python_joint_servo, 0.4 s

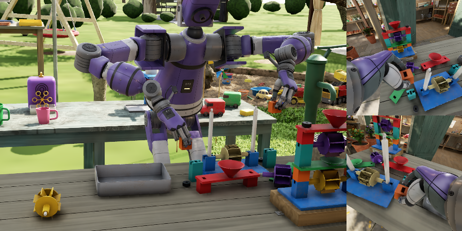R joints 115 70 -109 123 45 -35 80, 481 -170 113, -2 41 -91, 100 5 0, 25, tips 15 26 124, 24 66 125, 6 65 126, -10 43 56. L joints 138 69 -109 122 71 -48 73, 517 175 245, 2 -41 -91, -100 -4 0, 25, tips 15 -27 124, 24 -67 126, 6 -67 125, -10 -43 55. Torso joints 382. Base. Camera 2098 -792 665, -91 32 -25, 32 95 4
right.servo_j([2.006, 1.224, -1.896, 2.151, 0.790, -0.608, 1.399])
right.gripper.move(0.025)
right.move_thumb(0.015, 0.026, 0.124)
right.move_index(0.024, 0.066, 0.125)
right.move_middle(0.006, 0.065, 0.126)
right.move_ring(-0.010, 0.043, 0.056)
left.servo_j([2.412, 1.201, -1.896, 2.133, 1.235, -0.829, 1.270])
left.gripper.move(0.025)
left.move_thumb(0.015, -0.027, 0.124)
left.move_index(0.024, -0.067, 0.126)
left.move_middle(0.006, -0.067, 0.125)
left.move_ring(-0.010, -0.043, 0.055)
torso.move(0.382)
base.move(0.000, 0.000, 0.000)

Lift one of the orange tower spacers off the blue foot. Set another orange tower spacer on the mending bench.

right.servo_j([1.821, 1.172, -1.874, 2.047, 0.584, -0.510, 1.499])
right.gripper.move(0.010)
right.move_thumb(0.017, 0.047, 0.118)
right.move_index(0.023, 0.057, 0.122)
right.move_middle(0.006, 0.055, 0.122)
left.gripper.move(0.010)
left.move_thumb(0.018, -0.047, 0.118)
left.move_index(0.023, -0.056, 0.123)
left.move_middle(0.006, -0.058, 0.122)
